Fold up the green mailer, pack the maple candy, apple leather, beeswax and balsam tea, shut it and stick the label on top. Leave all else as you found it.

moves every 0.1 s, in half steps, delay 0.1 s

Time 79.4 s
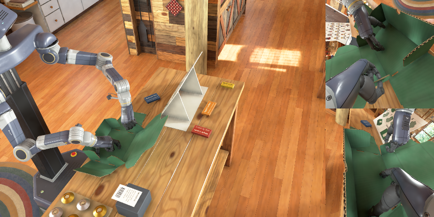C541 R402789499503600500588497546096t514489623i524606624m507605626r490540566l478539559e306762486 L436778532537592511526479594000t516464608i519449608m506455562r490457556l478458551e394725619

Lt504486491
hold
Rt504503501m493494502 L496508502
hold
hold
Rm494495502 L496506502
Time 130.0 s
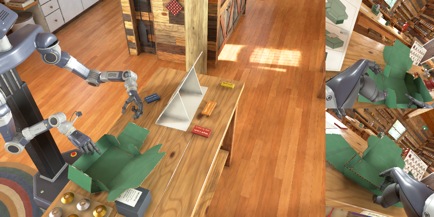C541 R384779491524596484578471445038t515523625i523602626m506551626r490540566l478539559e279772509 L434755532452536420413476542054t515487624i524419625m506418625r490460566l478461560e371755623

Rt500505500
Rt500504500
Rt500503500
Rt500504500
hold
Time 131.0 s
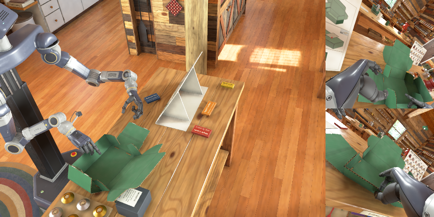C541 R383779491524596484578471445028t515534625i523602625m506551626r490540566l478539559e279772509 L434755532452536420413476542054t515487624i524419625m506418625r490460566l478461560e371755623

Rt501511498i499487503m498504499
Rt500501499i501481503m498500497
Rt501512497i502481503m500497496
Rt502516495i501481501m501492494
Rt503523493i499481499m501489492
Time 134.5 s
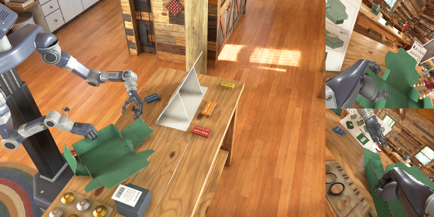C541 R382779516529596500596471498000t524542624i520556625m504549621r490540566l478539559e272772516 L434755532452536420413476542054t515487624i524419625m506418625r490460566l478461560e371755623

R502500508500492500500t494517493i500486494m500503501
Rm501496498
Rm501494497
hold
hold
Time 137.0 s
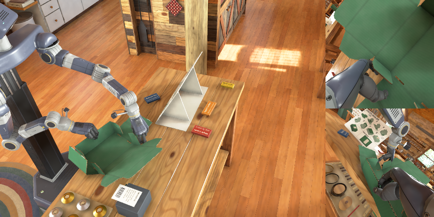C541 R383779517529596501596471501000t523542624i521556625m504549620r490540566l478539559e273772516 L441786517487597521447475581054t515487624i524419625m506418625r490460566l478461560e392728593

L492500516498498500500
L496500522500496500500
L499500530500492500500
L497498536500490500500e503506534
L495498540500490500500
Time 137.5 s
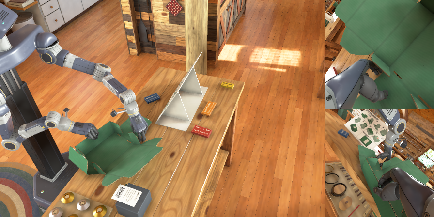C541 R383779517529596501596471501000t523542624i521556625m504549620r490540566l478539559e273772516 L440787524486597520443476578054t515487624i524419625m506418625r490460566l478461560e392731601

L495498542500488500500
L493498544500486500500
L491498544500486500500
L489500542500488500500
L489500538500488500500i500501500
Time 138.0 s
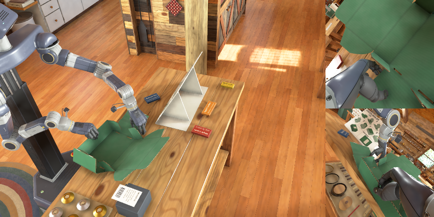C541 R383779517529596501596471501000t522542624i521556625m504549620r490540566l478539559e273772516 L439787536484597517434477571054t515487624i524418625m506418625r490460566l478461560e390735613

L489500534502490502500
R498498500 L491498530502494502500
Rm500498499 L496496518500496500500
Rm500497498 L504492504
Rm501495497 L506476496
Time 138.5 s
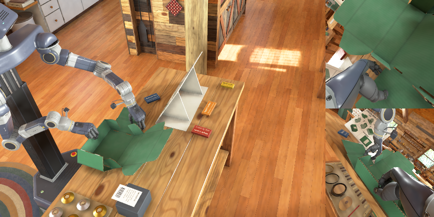C541 R383779517529596501596471501000t521542624i521556625m504550621r490540566l478539559e273772516 L438786542482597516430476567054t515488624i524419625m506418625r490460566l478461560e388737618

Rm501494497 L504456496e516474496
Rm501493496 L502442506488496508500e510480514
Rm500492496 L502434522468488523500
L501434528455482533500
L501440526453480535500
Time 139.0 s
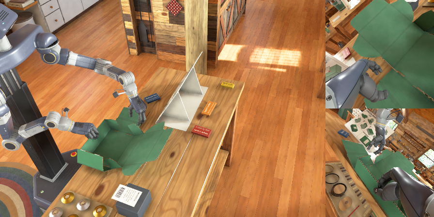C541 R383779517529596501596471501000t522541624i521555624m506549621r490540566l478539559e273772516 L438771544468595495428479566054t515488624i524419625m506418625r490460566l478461560e388735623

L502454506455476535500
L504472482457472535500
L503488466457470535500
L503492458459468535500e480530488
L501492456459468535500
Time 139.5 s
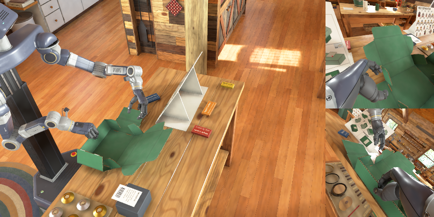C541 R383779517529596501596471501000t522541624i521555624m506549621r490540566l478539559e273772516 L439763537449568448418479554054t515488624i524419625m506418625r490460566l478461560e383743623

L501494458459470533500
L499496464465474529500
L499496472474478523500
L498496482484486514500
hold
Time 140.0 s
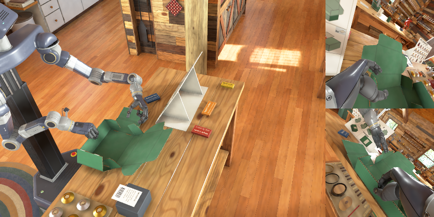C541 R383779517529596501596471501000t522541624i521555624m506549621r490540566l478539559e273772516 L440761528450537421413473542054t515488624i524419625m506418625r490460566l478461560e376751619

hold
R498500500 L496498500500500500500
R500502498502500502500
R504506498502500506500
R508506496506500512500
R512508492510500518500
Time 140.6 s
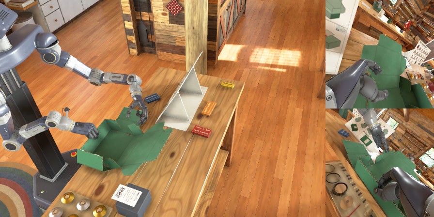C541 R384779517525597503597475501000t522541624i521554624m506548620r490540566l478539559e277772512 L439760528451536421413472542054t515488624i524419625m506418625r490460566l478461560e376751619

R514508490511500524500
R516510490511500528500
R516512490511500528500e565484437 L500500500
R512512492511500526500
R506512494508502518500
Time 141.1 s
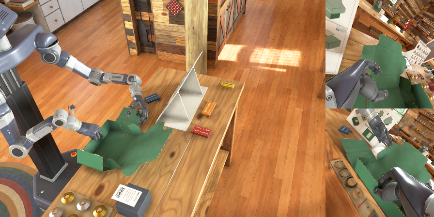C541 R387779516503599513600497500000t522540625i521554624m506548620r490540566l478539559e294769497 L439761528451536421413472542054t515488624i524419625m506418625r490460566l478461560e376751619

hold
hold
hold
L496520486
L496538476500498500500
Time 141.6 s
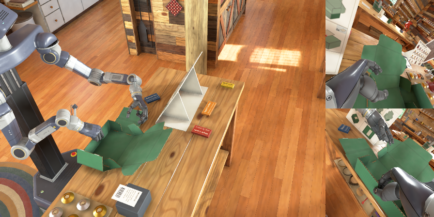C541 R387779515500599515600500499000t522540625i521554624m506548620r490540566l478539559e295768496 L439762527451536421413473542054t515488624i524419625m506418625r490460566l478461560e376752618

L494534482
L492518496
L488506504
L482498508
L476494511500500498500
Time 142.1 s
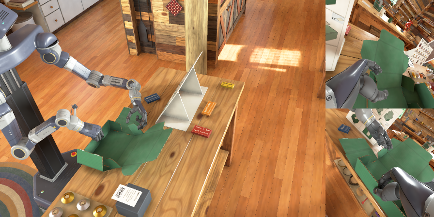C541 R387779515500599515600500499000t522540625i521554624m506548620r490540566l478539559e295768496 L437767525451536420413472541054t515488624i524419625m506418625r490460566l478461560e373754618

L472492513498500496500e478514520
L468492515496500492500
L464496515494500488500
L462502515492502486500
L464506517492502486500
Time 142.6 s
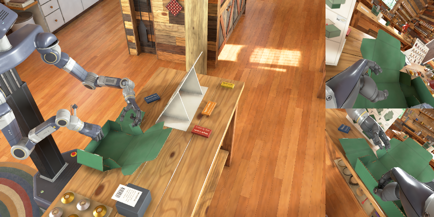C541 R387779515500599515600500499000t522540625i521554624m506548620r490540566l478539559e295768496 L428766529455537419411482542054t515488624i524419625m506418625r490460566l478461560e362761622

L464508517492500484500
L464512515490500480500
L466514515490500480500
L472514513490500482500
L484508506494500488500
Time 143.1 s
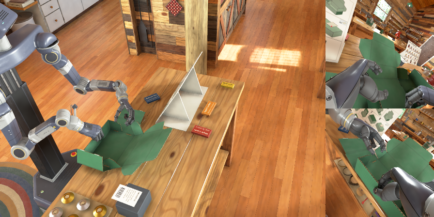C541 R387779515500599515600500499000t522540625i521554624m506548620r490540566l478539559e295768496 L419770534462538416409502542054t515488624i524419625m506418625r490460566l478461560e346768620

hold
hold
hold
L492466506500502500500
L488436512502504496500
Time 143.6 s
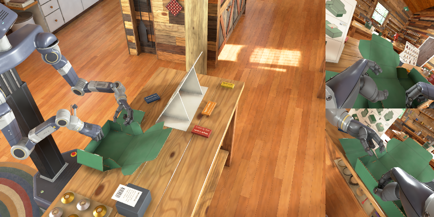C541 R387779515500599515600500499000t522540625i521554624m506548620r490540566l478539559e295768496 L418767534462538416410504543054t515488624i524419625m506418625r490460566l478461560e345768620

L500442506508516478500
L512464496515528462500
L520480490519534454500e582460520
L522490486519536452500e580456514
L522494486519534452500
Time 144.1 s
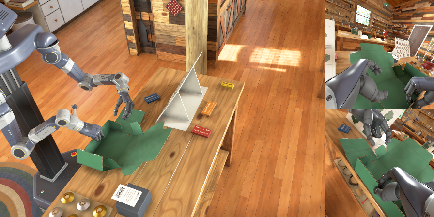C541 R387779515500599515600500499000t522540625i521553624m506548620r490540566l478539559e295768496 L422759534460562433428524565054t515488624i524419625m506418625r490460566l478461560e362760625

L520496486519534452500
L518496486519534452500
L518496486519534452500
L518496488519534452500
L518496488519534452500
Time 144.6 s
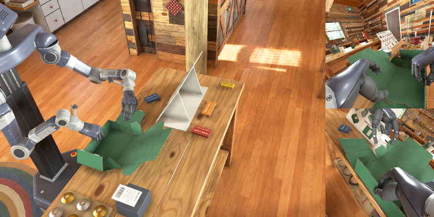C541 R387779515500599515600500499000t522540625i521554624m506548620r490540566l478539559e295768496 L428759532476588458467533589054t515488624i524419625m506418625r490460566l478461560e378749622

L518498486519534452500
L516498486519534452500
L516498488519534450500e532460489
L516498488519534450500
L516500488519534452500
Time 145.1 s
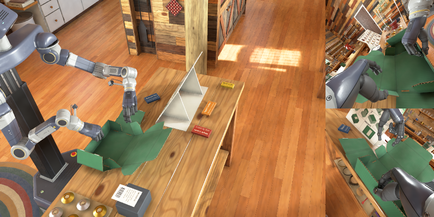C541 R387779515500599515600500499000t522540625i521554624m506548620r490540566l478539559e295768496 L434759529509597479512520597054t515488624i524419625m506418625r490460566l478461560e387738619

L516500488519532454500
L512500492517526462500
L508500494511518472500
L504500496504510486500
L500500498502504496500
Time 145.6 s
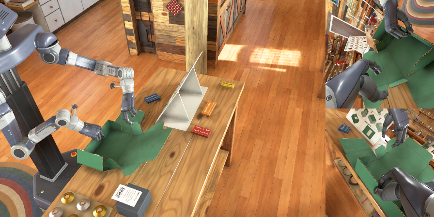C541 R387779515500599515600500499000t522540625i521554624m506548620r490540566l478539559e295768496 L439759528535593487536500593054t515488624i524419625m506418625r490460566l478461560e390733616

hold
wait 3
Lt500501500i500499500m500501500
Lt500506501i498492501m499512495
Lt500515501i495484501m499530479
Lt500520499i494482499m499534462
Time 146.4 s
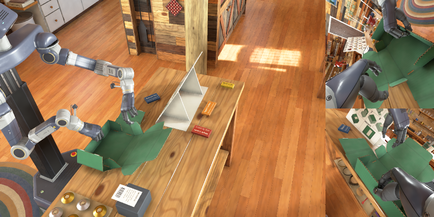C541 R387779515500599515600500499000t522540625i521554624m506548620r490540566l478539559e295768496 L439759528534593487536500593058t515494625i522410627m506433618r490460566l478461560e390733616

Lt500518498i494484497m500523458
Li498491498
Li498496499m501503491
Lm501500496
hold
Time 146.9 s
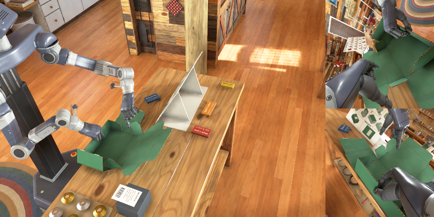C541 R387779515500599515600500499000t522540625i521554624m506548620r490540566l478539559e295768496 L439759528534593487536500593071t515512623i516395624m506457577r490460566l478461560e390733616

L494512498498500500500
R496514500 L486538496492500502500m500500499
R496516500 L482558494488500504500
R498518500 L482562492488500504500e472540509
R498520500 L486554486490500502500
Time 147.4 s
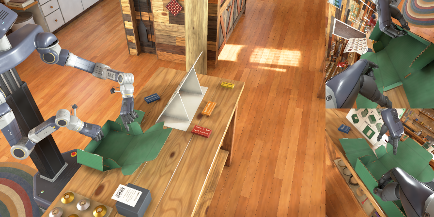C541 R387779515500599515600500499000t522540625i521553624m506548620r490540566l478539559e295768496 L435770526532592480536507593072t515512623i516395624m506456575r490460566l478461560e385741617

L494540476
L495520468
L489502468
L479490470
L471486465
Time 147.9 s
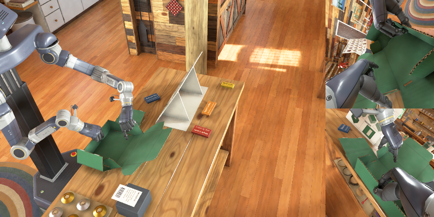C541 R387779515500599515600500499000t522540625i521553623m506547620r490540566l478539559e295768496 L433774518532592478536509593072t515512623i516395624m506456575r490460566l478461560e384743613

L473490459
L479498454
L487508454
L495518456
L503524462
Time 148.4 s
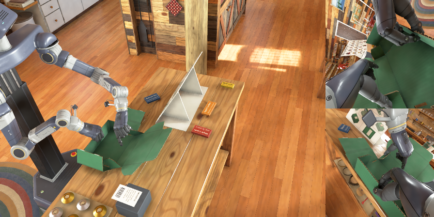C541 R387779515500599515600500499000t522540625i521553623m506547620r490540566l478539559e295768496 L428775506532592478536509593072t515513623i516395624m506456575r490460566l478461560e385742606

L509528468
L512528476
L510528482
L506520490
L502510496
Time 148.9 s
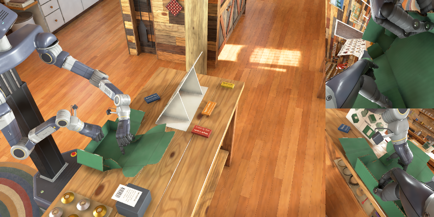C541 R387779515500599515600500499000t522540625i521553623m506547620r490540566l478539559e295768496 L431782500532592478536509593072t515513623i516395624m506456575r490460566l478461560e385741599

hold
L500500500t500499500
hold
hold
hold
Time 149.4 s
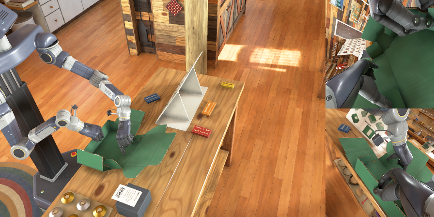C541 R387779515500599515600500499000t522540625i521553623m506547620r490540566l478539559e295768496 L431783500532592478536509593072t515513622i516395624m506456575r490460566l478461560e385741599

Lt500498501
Lt500498500
L500500500
hold
L500500500
Lt500497501
Lt500497501
Lt500496501
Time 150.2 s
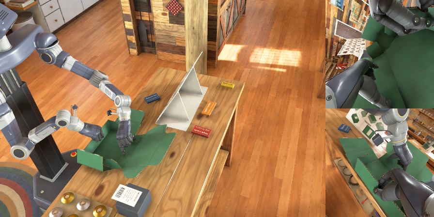C541 R387779515500599515600500499000t522540625i521553623m506547620r490540566l478539559e295768496 L431783500532592478536509593071t515511623i516395624m506456575r490460566l478461560e385741599

hold
hold
L490480512t499492503i499503501e506496518
L483460528t500486501i499511502
R496514500 L487456548t500485496
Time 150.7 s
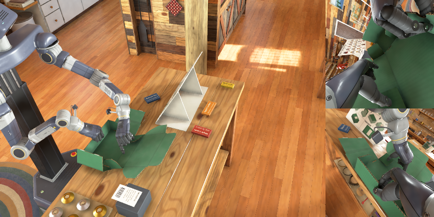C541 R387779515500599515600500499000t522540625i521553623m506547620r490540566l478539559e295768496 L429778503533592478536509593060t515503625i515399625m506456575r490460566l478461560e386741603

L495464560t500491496i500512498
L509476568t500494492i500510493
L519488566t500491486i500511487
L519500546502500502500t501489486i501511484
L515506524504500500500t500496491i501509489
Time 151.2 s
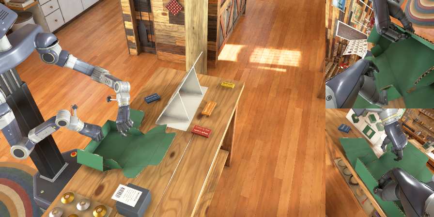C541 R387779515500599515600500499000t522540625i521553623m506547620r490540566l478539559e295768496 L431773519532592478536510593032t516485610i515420613m506456575r490460566l478461560e384743614

L514508514506500498500t500497497i501503495
L514508512506500498500t500497499i499498501
L514508512506500498500t500498500i500501500
L512508512506500498500
L512508512
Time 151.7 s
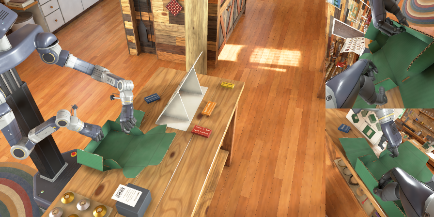C541 R387779515500599515600500499000t522540625i521553623m506547620r490540566l478539559e295768496 L435775523534593483536504593026t516481607i516424608m506456575r490460566l478461560e385742615

L512508514504500498500e508490504
L512508514506500498500
L512508512506500498500
L508506506
L502502502
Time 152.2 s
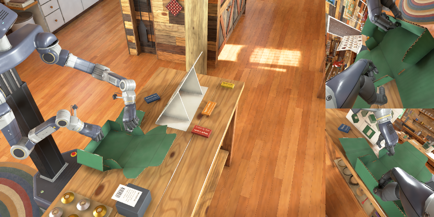C541 R387779515500599515600500499000t522540625i521553623m506547620r490540566l478539559e295768496 L439777527535593487536500593026t516481607i516425608m506456574r490460566l478461560e386740615

hold
hold
R498508500t497514495i499492497m499501500 L500500498
R498502500t499505499i500497499m499500500 L502500498
R496500500500500500500t500499500i500501500m500501500 L504500498
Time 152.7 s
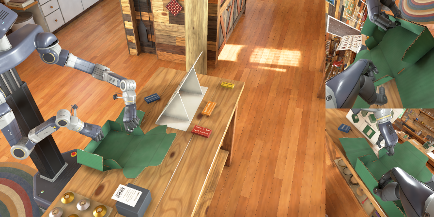C541 R387779515500599515600500499000t522540625i521554624m505548620r490540566l478539559e295768496 L439777527535593487536500593026t516481607i516425608m506456574r490460566l478461560e386740615

R494500502t500498500i500502500m501502500 L504500498500500498500
R492500504t499497499i500503500m501503500 L502500500
R492498504t499496499i500504500m501504500 L502500500
R492496504t496485499i501514501m501515503 L502502500
R490496504t494478500i501523502m500524505 L502502498498500498500
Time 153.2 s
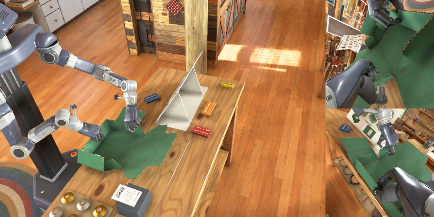C541 R386779516500599515600500499010t522533624i521560624m506555621r490540566l478539559e294768497 L441778526535593487536500593026t516481607i516425608m506456574r490460566l478461560e386740615

R490492504t494474500i501523502m501527504
R490488504t496476500i501527500m500529502 L498498500
R492478504t498484500i501517500
R494464500500498500500i501509499
R510444480494486500500
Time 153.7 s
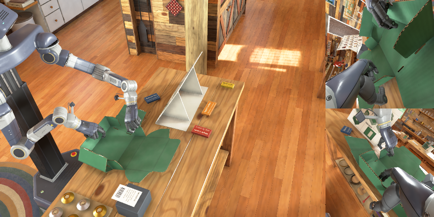C541 R384774517500599515600500500077t515501624i523594626m507592625r490540566l478539559e295768496 L441778526536592486536500593026t516481607i516425608m506456574r490460566l478461560e386740615

R531436459488474500500
R555464437482460502500m500501500
R567508429480452502500
R545562451486468500500
R514600480494488498500
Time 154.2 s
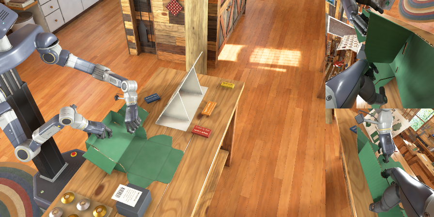C541 R397772502496600500595503531078t515500624i523593625m507593625r490540566l478539559e309759483 L441778526536592486536500593026t516481607i516425608m506456574r490460566l478461560e386740615

R498594500
R496564502
R498544500500500500500
R500538500
R498536502t499501500
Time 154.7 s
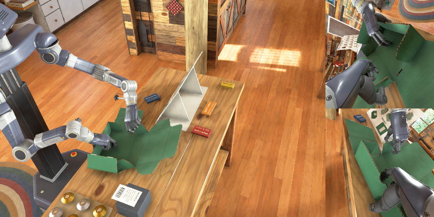C541 R398789502498600499594502533078t515500624i523594625m507592624r490540566l478539559e302763488 L441778526536592486536500593026t516481607i516425608m506456574r490460566l478461560e386740615

R494538502m499501501e490504500
R494540500m499502502e496502498
Ri501500501m499503502
hold
Rm499504503
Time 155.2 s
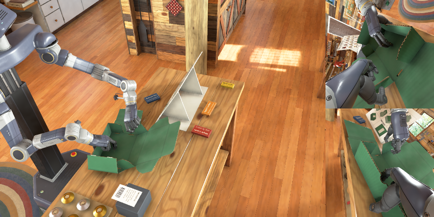C541 R398789502503600500594497533077t515500624i523593625m507591624r490540566l478539559e300764488 L440778526536592486536500593026t516481607i516425608m506456574r490460566l478461560e386740614

hold
Rm499505502
Rm499506502 L504502500
L506502498
Rt500501500i501501500m498507503
hold
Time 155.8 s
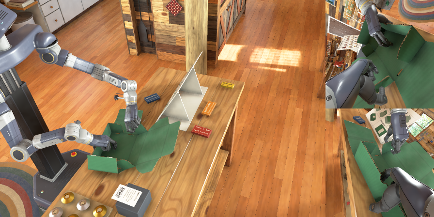C541 R398789502503600500594497533077t515500624i523593626m507591625r490540566l478539559e300764488 L441778526536592486536500593026t516481607i516425608m506456574r490460566l478461560e386740614

Rm498508503
Ri501502500
R496530500m498509503
R496520500m498510503
R496488500500500510500i501501500
R498440500500500502500i500499500m498510502
R500400502500500496500m500502500
